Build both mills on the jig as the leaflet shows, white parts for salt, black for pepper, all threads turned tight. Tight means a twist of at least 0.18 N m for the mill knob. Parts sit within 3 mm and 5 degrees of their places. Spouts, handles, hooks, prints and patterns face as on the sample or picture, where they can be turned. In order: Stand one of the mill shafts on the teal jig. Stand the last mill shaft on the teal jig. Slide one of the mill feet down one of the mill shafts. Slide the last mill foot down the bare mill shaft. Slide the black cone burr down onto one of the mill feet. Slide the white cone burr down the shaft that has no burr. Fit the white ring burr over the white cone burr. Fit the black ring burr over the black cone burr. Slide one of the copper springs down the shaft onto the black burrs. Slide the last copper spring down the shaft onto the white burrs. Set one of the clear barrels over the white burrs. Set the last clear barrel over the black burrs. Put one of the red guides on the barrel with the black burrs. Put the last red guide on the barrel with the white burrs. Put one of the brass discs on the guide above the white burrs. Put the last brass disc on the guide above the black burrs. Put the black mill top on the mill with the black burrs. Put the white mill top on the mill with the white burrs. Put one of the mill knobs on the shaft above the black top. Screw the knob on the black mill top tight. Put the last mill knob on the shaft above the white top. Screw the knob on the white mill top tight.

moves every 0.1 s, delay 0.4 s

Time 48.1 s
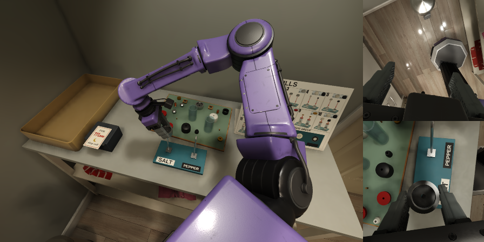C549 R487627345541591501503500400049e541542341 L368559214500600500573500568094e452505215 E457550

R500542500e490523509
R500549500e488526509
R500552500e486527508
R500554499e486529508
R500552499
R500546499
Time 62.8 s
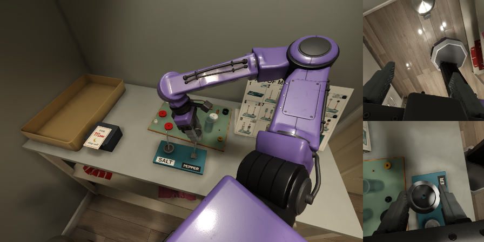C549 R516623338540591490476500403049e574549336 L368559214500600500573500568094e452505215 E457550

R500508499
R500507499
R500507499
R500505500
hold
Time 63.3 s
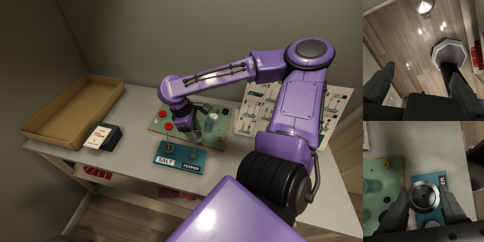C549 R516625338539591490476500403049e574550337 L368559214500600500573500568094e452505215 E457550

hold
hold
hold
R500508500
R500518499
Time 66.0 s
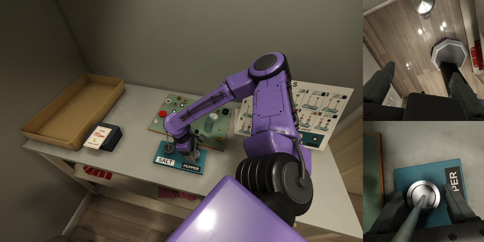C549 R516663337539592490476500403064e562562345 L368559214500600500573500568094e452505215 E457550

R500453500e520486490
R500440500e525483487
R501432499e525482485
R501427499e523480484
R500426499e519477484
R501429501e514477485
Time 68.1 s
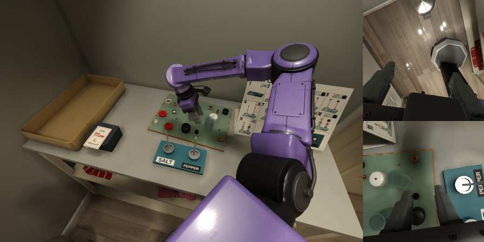C549 R522633365544589488476499403037e571554340 L368559214500600500573500568094e452505215 E457550

R501530505
R500518502
hold
hold
hold
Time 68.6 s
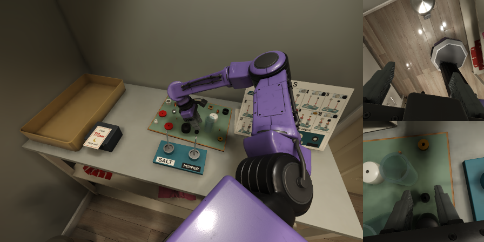C549 R523654373546588488477499403037e562561345 L368559214500600500573500568094e452505215 E457550

hold
R500506500
R500512500
R500518500
R500520500
R500519500
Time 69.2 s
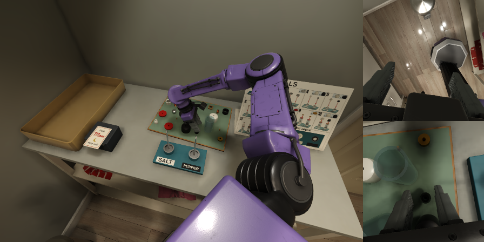C549 R523657373546588489477500403037e560563346 L368559214500600500573500568094e452505215 E457550

R500516499
R500511500
hold
hold
R500500500500500500477
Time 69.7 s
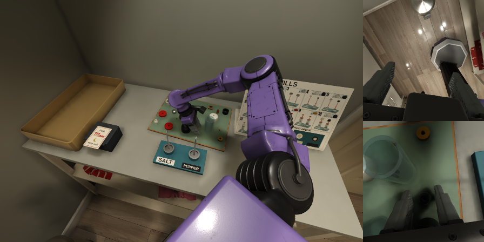C549 R523664373546588489477500403037e558565346 L368559214500600500573500568094e452505215 E457550

hold
hold
hold
R500500500500500500492
hold
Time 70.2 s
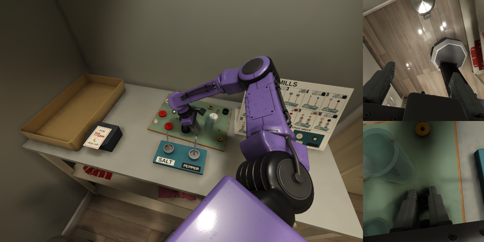C549 R523666373546588489477500403020e556566347 L368559214500600500573500568094e452505215 E457550

hold
R500489499
R500478499e511493497
R499466495500499500500e516489495
R498461490500497500500
R497459480500496500500
R496459471500494500500
R495456464500493499500
R494451461499492499500e520483489
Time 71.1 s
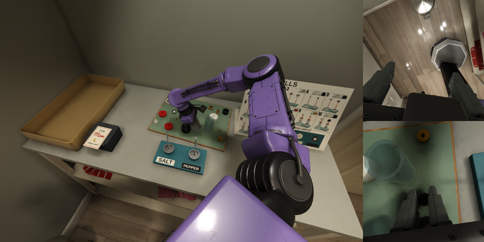C549 R523658372545588490478500402020e560563345 L368559214500600500573500568094e452505215 E457550

R494444462499491499500e519482488
R495439463499490499500e519480487
R495438463499490499500e516476486
R495441462499491499500e511475487
R494450461499492499500
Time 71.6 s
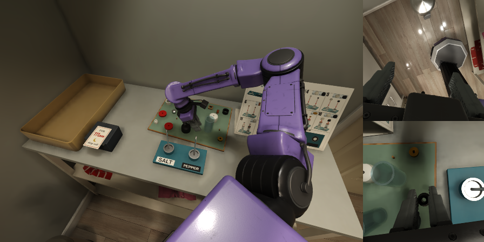C549 R521643361546589494486500401020e567558342 L368559214500600500573500568094e452505215 E457550

R494461461500493499500
R495477464500495499500
R496491469500496499500
R497506479
R498514488499499500500
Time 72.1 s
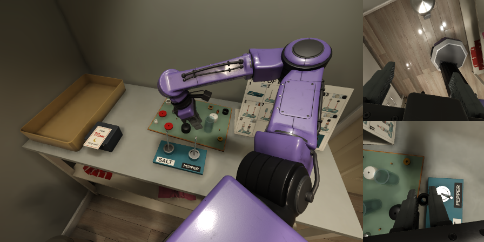C549 R518620346546589500499500400020e573548337 L368559214500600500573500568094e452505215 E457550

R499514495
R500510498
hold
hold
hold
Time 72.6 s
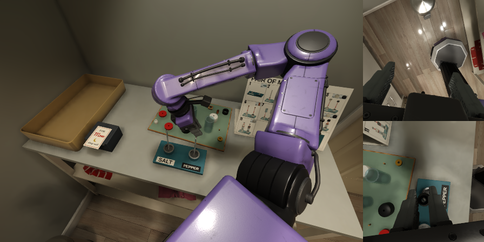C549 R517619338547588501503500400020e572545336 L368559214500600500573500568094e452505215 E457550

hold
hold
R500502500
R500504500
R500506500
R500507500
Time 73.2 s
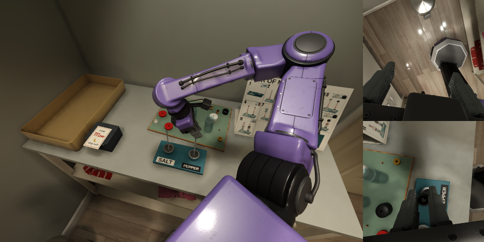C549 R517621338547588501502500400020e571547337 L368559214500600500573500568094e452505215 E457550

R500508500
R500508500
R500508500e499505502
R500508500e499505502
R500508500e499505502
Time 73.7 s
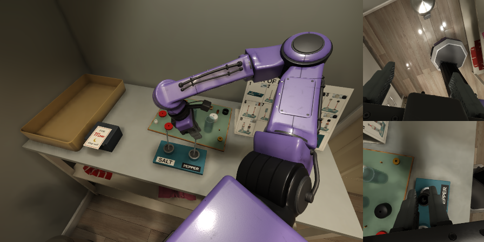C549 R517623338547588501502500400020e571547337 L368559214500600500573500568094e452505215 E457550

R500508500e498504502
R500508499e498506503
R500508499
hold
hold
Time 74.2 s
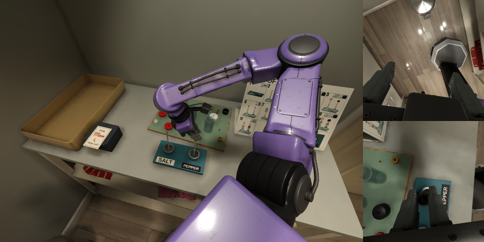C549 R517626338547588501502500400020e570548338 L368559214500600500573500568094e452505215 E457550

hold
hold
R500510500
R500521500
R500535500
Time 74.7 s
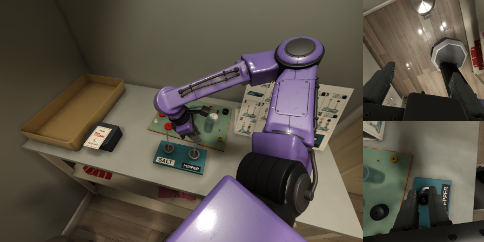C549 R517628337547588501502500400020e570550339 L368559214500600500573500568094e452505215 E457550

R500546500
R500553500e484520512
R500555500e482523512
R500550500e484522510
R500542500e485518508
R500532500e489514506
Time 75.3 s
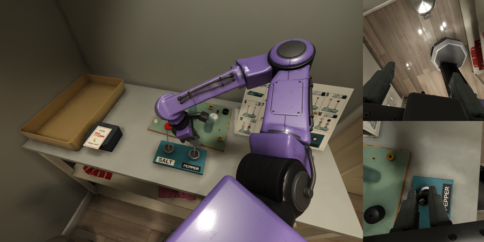C549 R517637338547588501502500400020e567553341 L368559214500600500573500568094e452505215 E457550

R500522500e492510504
R500513500
hold
hold
hold
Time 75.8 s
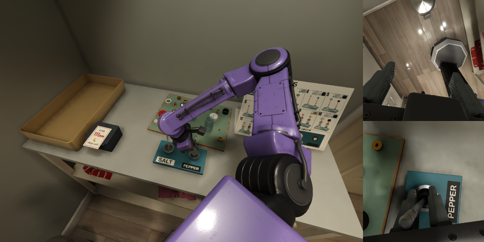C549 R517655338547588501502500400020e561560345 L368558214500600500573500568094e452505215 E457550

hold
R500500499500500500517
hold
hold
hold
R497496500
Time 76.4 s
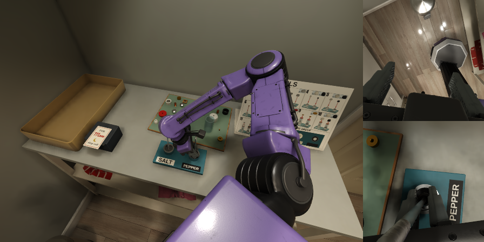C549 R517658338547588501502500400020e560561345 L368559214500600500573500568094e452505215 E457550

R490488500
R480477500
R470466500
R461457499e472475498
R455451499e468472496
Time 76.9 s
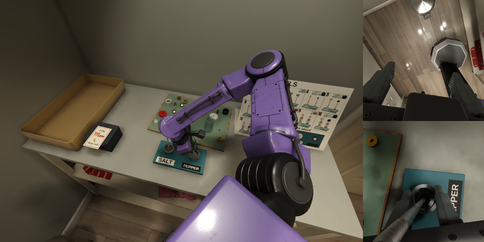C549 R517658337547588501502500400037e560561345 L368559214500600500573500568094e452505215 E457550

R452447498e466470494
R451445498e464469491
R452446498e464469489
R453448498e465471487
R457455502500499500500e468477488
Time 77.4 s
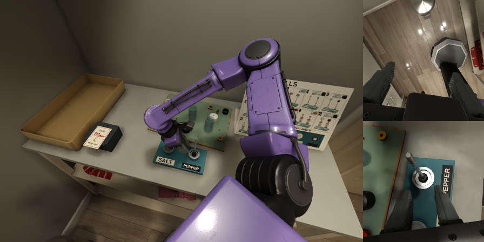C549 R503642338547588501503500400037e550551345 L368559214500600500573500568094e452505215 E457550

R463465508500497500500e472485490
R470479520500494500500e477495495
R475493534500491500500e481506501
R480508547500488500500e484517506
R483522557500486500500e485527510
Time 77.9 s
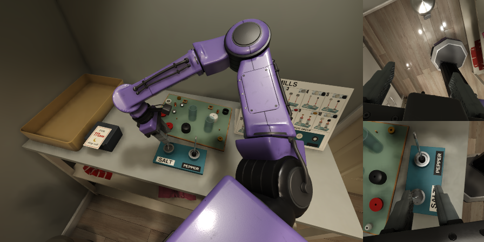C549 R487624337547588501503500400037e539542341 L368559214500600500573500568094e452505215 E457550

R485534560500484500500e485536512
R486543559501483500500
R487548557501482500500
R488550556501482501500
R487548558501482501500
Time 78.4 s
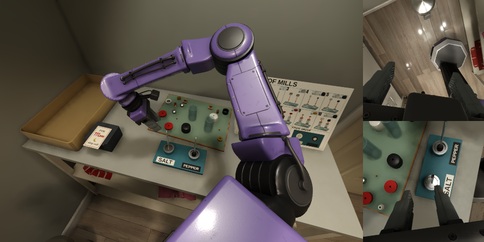C549 R478624352547588507516499401037e531544341 L368559214500600500573500568094e452505215 E457550

R487544561501482501500
R487539559501484500500e479542500
R488536553501486500500
R491534541501489500500
R495531527501492501500
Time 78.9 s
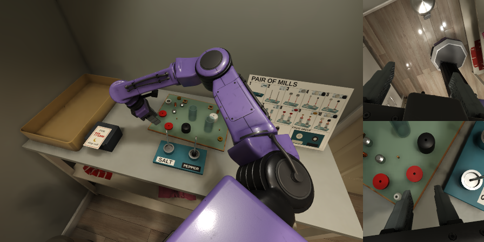C549 R472643376544588518539499408037e523562345 L368559214500600500573500568094e452505215 E457550

R498524515
R499515507
hold
hold
hold
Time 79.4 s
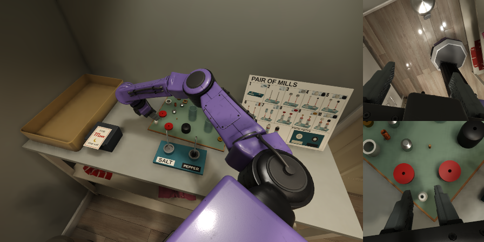C549 R469655390541588523551499414037e516574344 L368559214500600500573500568094e452505215 E457550

hold
R501507500
R501513500
R501519500
R500520500
R500519500
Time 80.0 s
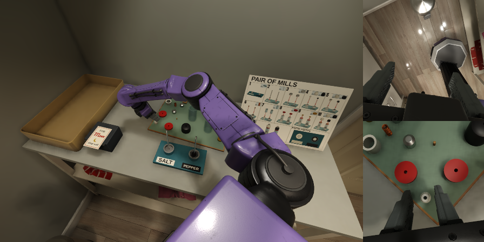C549 R468657391540588525552500415037e515576343 L368559214500600500573500568094e452505215 E457550

R500516500
R500511500
R500506500
hold
R499500500500500500478
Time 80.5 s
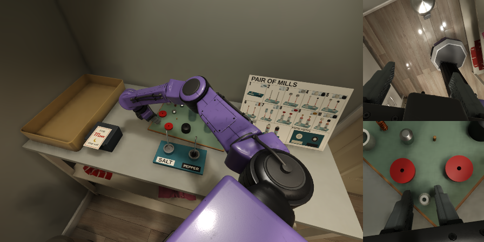C549 R469663391540588524552500415037e514579342 L368559214500600500573500568094e452505215 E457550

hold
hold
hold
hold
hold
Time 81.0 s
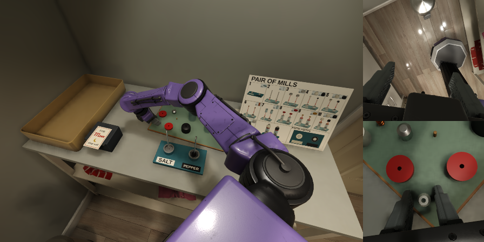C549 R469666392540588525552500415029e513581342 L368559214500600500573500568094e452505215 E457550

R500490500500500500490
R501479499e509489505
R502469496500498500500
R505464490500495500500
R509462481500492500500
R513463472500490500500
R517463464500489499500
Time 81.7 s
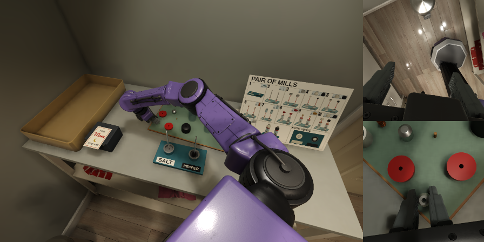C549 R468663391540588525552500415021e515578343 L368559214500600500573500568094e452505215 E457550

R519462459499488499500e542469506
R519457457499486499500
R519452457499485499500
R518446459499484499500
R518444459499484499500e539471495
